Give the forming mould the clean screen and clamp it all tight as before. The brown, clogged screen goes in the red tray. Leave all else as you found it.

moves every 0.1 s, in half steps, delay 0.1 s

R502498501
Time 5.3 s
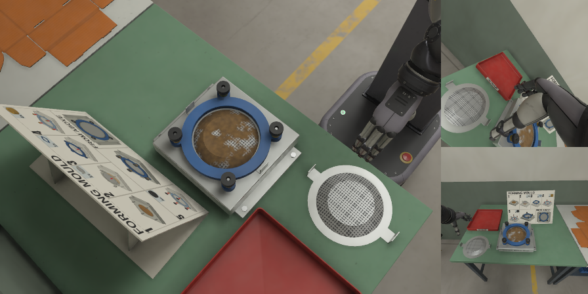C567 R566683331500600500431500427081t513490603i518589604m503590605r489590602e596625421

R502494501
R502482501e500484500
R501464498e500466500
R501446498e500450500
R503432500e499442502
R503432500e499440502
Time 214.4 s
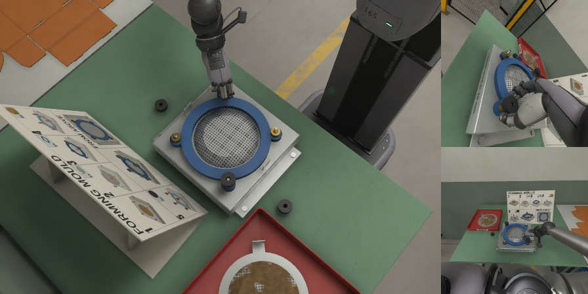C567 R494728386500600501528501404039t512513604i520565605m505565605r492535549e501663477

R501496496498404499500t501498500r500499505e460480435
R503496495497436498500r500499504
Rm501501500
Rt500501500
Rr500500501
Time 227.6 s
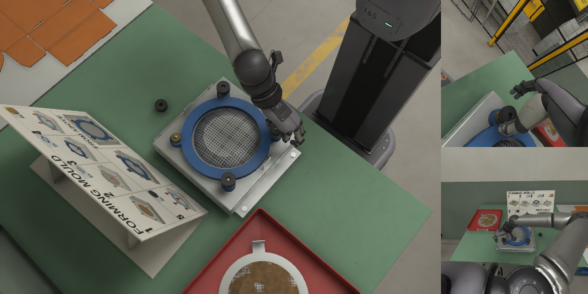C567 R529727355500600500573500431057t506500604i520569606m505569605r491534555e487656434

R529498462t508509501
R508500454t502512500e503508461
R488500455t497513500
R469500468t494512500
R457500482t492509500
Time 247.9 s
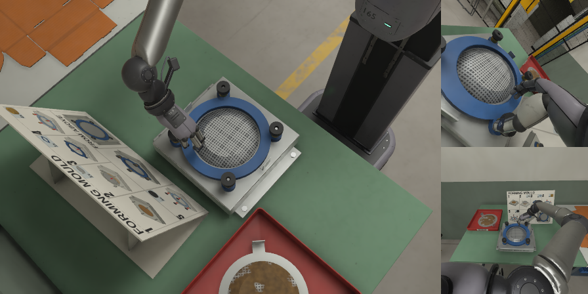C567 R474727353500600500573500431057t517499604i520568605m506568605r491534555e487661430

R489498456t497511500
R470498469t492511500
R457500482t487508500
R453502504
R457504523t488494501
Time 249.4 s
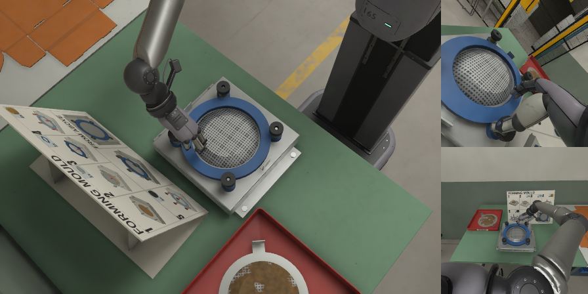C567 R475727352500600500572500431059t519497604i520568605m506568605r491534555e487661429

R471498465t494514500
R458500480t488513500
R447500499t485506500
R442504523t485498500
R457504548t487491501
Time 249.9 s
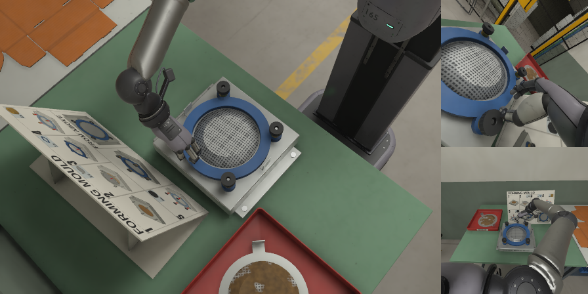C567 R470727347500600500572500431033t517523603i520568605m506568605r491534555e488662421

R477504564t491486501e492506546
R495502553t496487501
Rt501493501
R505498511t505498501
Rt506501501
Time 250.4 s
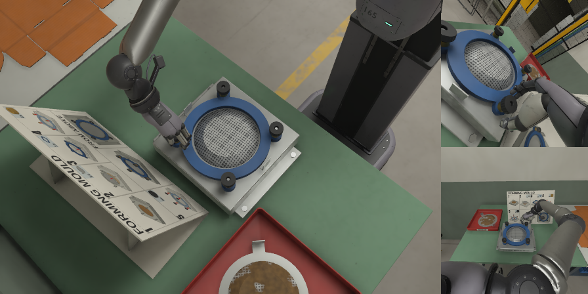C567 R466727355500600500573500431047t507509604i520568605m506568605r491534555e487663427

hold
hold
R502498501500490500500t501504500i500496500m500496500
R503498500500480500500t501512500i500488500m500488500
R503498500500472500500i500488500m500488500
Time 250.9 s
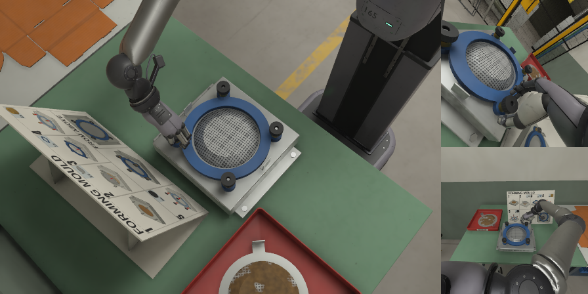C567 R466727356500600500574500433043t512512605i520566605m506566605r491534555e487663428

R503498500500472500500t501505499i499498500m500497499
R503498500500480500500t502519494i499491497m499491496r500500499
R503498500500492500500t503533486i498484494m499485493r500500497
R503496500500514500500t504538482i498480493m499482492
R503496500500536500500t503531487i498484496m500486495
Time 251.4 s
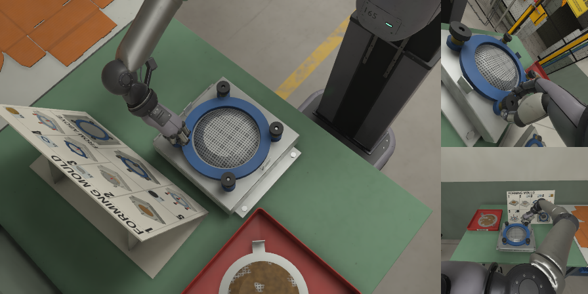C567 R466728356500600500582500443024t513521604i520558605m505557604r491534553e488664423

R503496500502570501500t504533485i497483495m500485494r500500498
R503496500502600501500t504530487i497484495m499486494r500500498
R503496500500622500500i497485495r500500498e499462599
R503496500497624500500t505528489m499486495r500500498
R502496497496594499500t506526490i498487496m500487495r500501498
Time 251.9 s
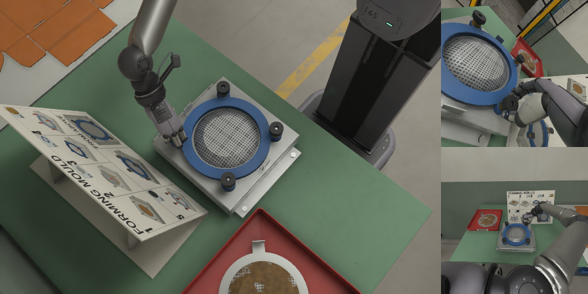C567 R466728356499600502542502409024t510522604i520558605m505558604r491534550e487660435

R502496497496556499500t507524492i498488497m500488496r500501498
Rt509522493i498490497m499489496r500501498
Rt509521493i498491497
Rt509520494i499493498m499491497r500501499
Rt508519494
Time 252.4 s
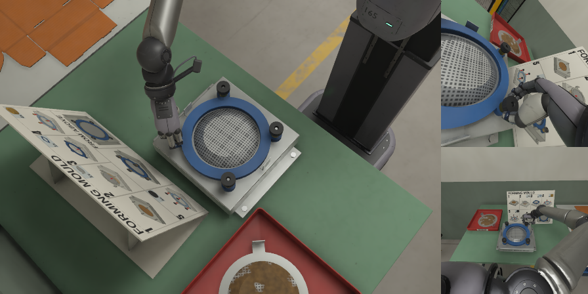C567 R466728356500600500511500401025t509520604i520557605m505558605r491535548e487655442

R500496497500502500500t509521494i498492498m500490497r500501499
hold
Rt508522493i498491497
Rt508522493
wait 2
R501496498500498500500t505513497i499495499m500495498
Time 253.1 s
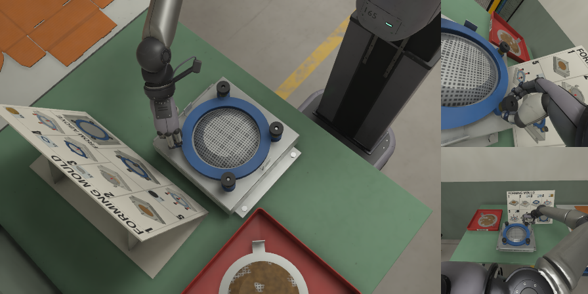C567 R466728356500600500510500400025t511520604i521557605m505558605r491536547e487655442

Rt500501500i500499500m500499500
R501496498500496500500t500499500i500501500m500501500
R503496500500496500500t500498500i500503500m500503500
R503492500t501497500i500504500m500504500
R503486500t501493499i500507500m500507500r500499502
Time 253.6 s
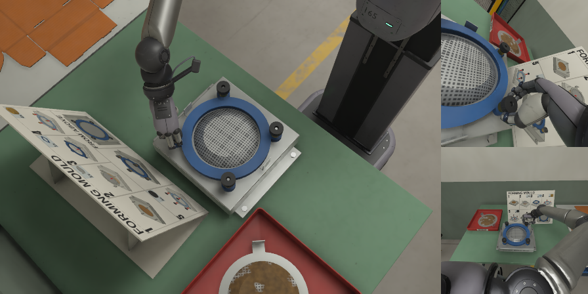C567 R466727356500600500512500401029t510517604i521558605m505559605r491536547e487655441

R503478500t502491499i499508500m500508500r500499504
R505470503502498501500t501494500r500498506
R514458512502488501500r500498505
R524450524500478500500i500502500r500499504
R543454543500466500500t501501500r500500503
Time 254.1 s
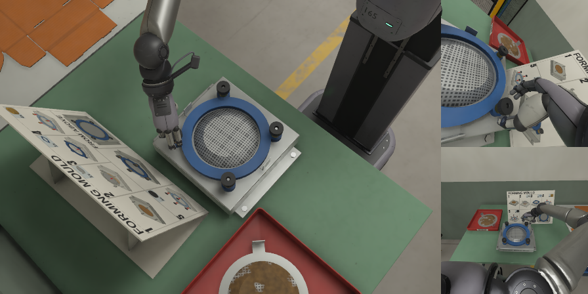C567 R466723356500600500514500401046t512509604i520567605m505568605r491534552e488653443

R559468558500458500500t501501500e511508564
R568482570500454500500
R574492576500452500500
R575496577500450500500
R575498577500450500500
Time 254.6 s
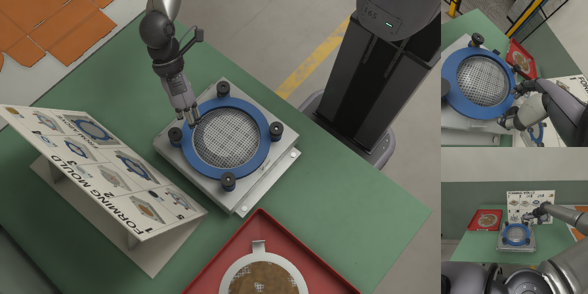C567 R476717367500600500538500408046t513510604i520568605m505568605r491534555e490654454

R575500577501450498500
R574504576501450498500
R566516566501458498500
R554528552501466498500
R535538534
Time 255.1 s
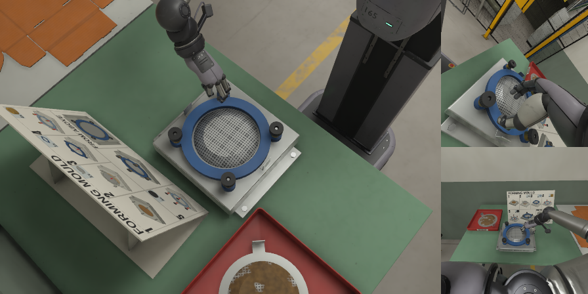C567 R490718381500600500566500425046t513510604i520568605m505568605r491534555e494657465

R519544518501488498500
R510542507
R504536501
hold
R503512500
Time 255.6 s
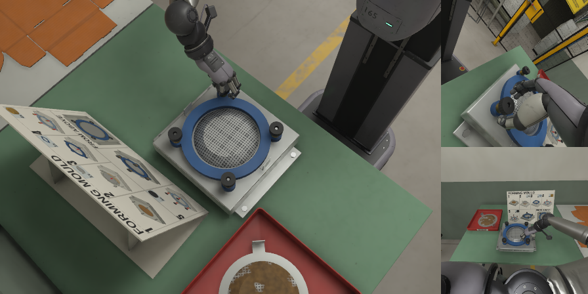C567 R494726386500600500573500431046t513510604i520568605m505568605r491534555e494659467

hold
hold
hold
hold
R501498498500470500500t500509500i500491500m500492500
R501498498500438500500t500512500i500488500m500488500
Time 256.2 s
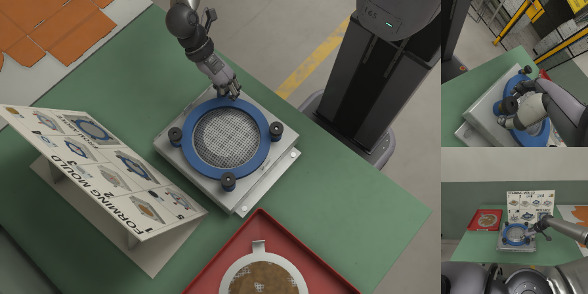C567 R495727386500600500573500431046t513510604i520568605m505568605r491534555e494659466

R500498497499412502500t500512500i500489500m500489500
R501498498500406500500t501511498i499496499m500495498e472494422
R501498498500430500500t502526491i498489497m499489495r500500498
R503498500500462500500t504540479i497480493m499482491
R503498500500500500500t504542477i497478492m499480491r500500497
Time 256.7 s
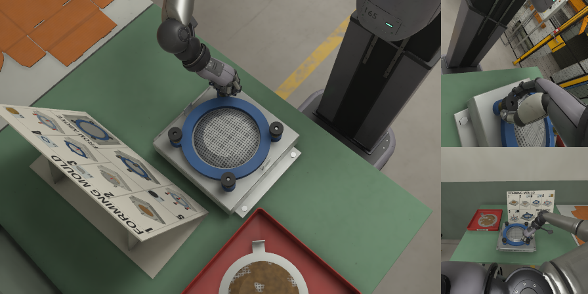C567 R494727386500600500596500472025t514521604i520559605m505558604r491534555e490657455

R506498499500532500500t504542476i497475491m500478490
R506498499500570500500t504541477r500500498
R504498498502602501500t503538480i498478492m500480492r500500498
R502498501500624500500t503535483i499482494m496483493r500500498
R502498501500634500500t505528489i499486496m496487495r500500498
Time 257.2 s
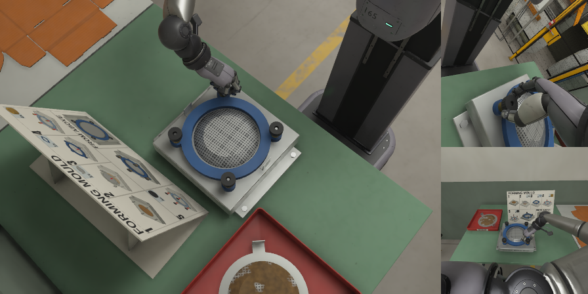C567 R494727386500600501588501452024t511521604i519557605m509558604r491534551e492658460

R501498498497634500500t506520494i499491498m497490497r500501498
R501498496497630500500t506513497i498494499m499493498r500501498
R501496496496600499500t505510498i498495499m500494499r500501498
Rt504509498
Rt504514497i499493498m500493498r500501499
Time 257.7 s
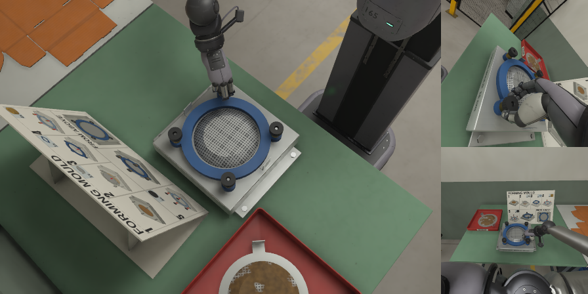C567 R495727386500600501522502402025t511521604i520558605m505559605r491535548e501663477

Rt505519494i498491497m500491496
Rt506523493i498489497m499489496
Rt506524492i498489497m499489496
R501498498500502500500t507527490i498487496m499488495
Rt505521494i499490498m500491497
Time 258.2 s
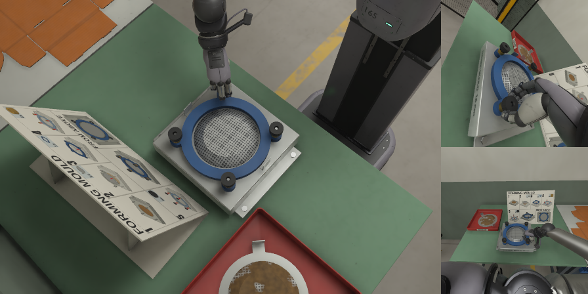C567 R494727386500600500511500401025t510521604i520558605m505558605r491536547e502664479

R501498498500500500500t502507499i499497499m500497499
R501498498500498500500t500499500i500501500m500501500
R501498498500496500500t500498500i500502500m500502500
R501496498502496501500t500497500i500503500m500503500
R501478498502496501500t500496500i500504500m500504500
R502458501t502488500i500512500m500512500r500499504
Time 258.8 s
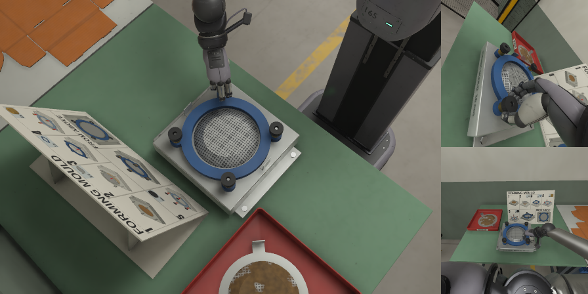C567 R494727386500600500512500401030t510518605i521560605m505560605r491536547e502663479

R498432513t502481500i500519500m500519500
R493418531t502476499i499524500m500524500r500499505
R484420562t501481498m500519500r500499504
R475430592i500510498r500499504e573538566
R470444613i500503499
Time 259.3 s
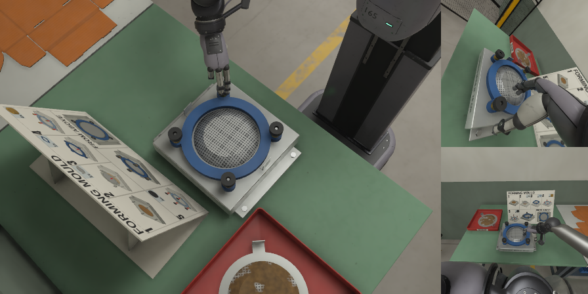C567 R493716389500600500513500401080t512493604i520586605m505586606r491534552e507666483

R466452625
R466456625i500501500
R465460620
R469464607
R474470589
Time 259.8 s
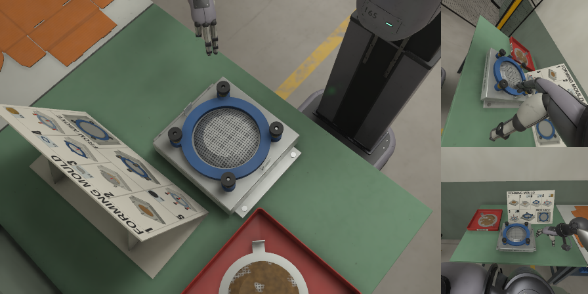C567 R487706412500600500513500401081t512489603i520590604m505590605r491534555e522674495

R483480559
hold
R496496512
hold
hold
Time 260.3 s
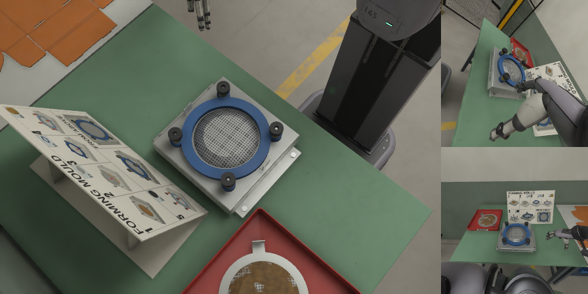C567 R483702424500600500513500401081t512489603i520589604m505590605r491534555e528676497

hold
hold
hold
R501498496
R499500494
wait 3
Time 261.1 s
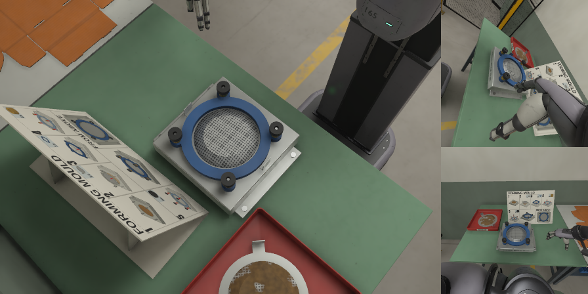C567 R483702424500600500513500401081t512489603i520589604m505590605r491534555e528676497

hold
hold
hold
hold
hold
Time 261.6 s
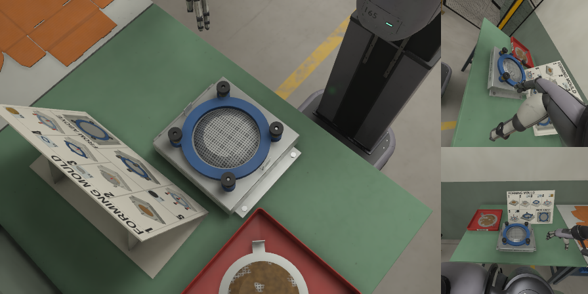C567 R483702424500600500513500401081t512489603i520589604m505590605r491534555e528676497

hold
hold
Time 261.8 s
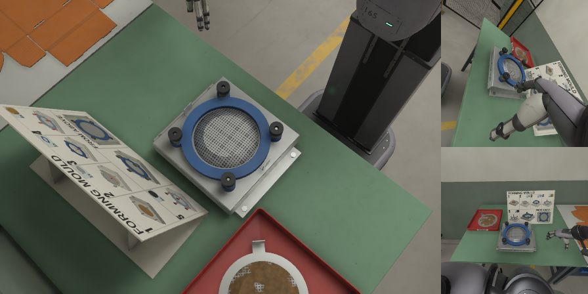C567 R483702424500600500513500401081t512489603i520589604m505590605r491534555e528676497

hold
hold
hold
hold
hold
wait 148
done
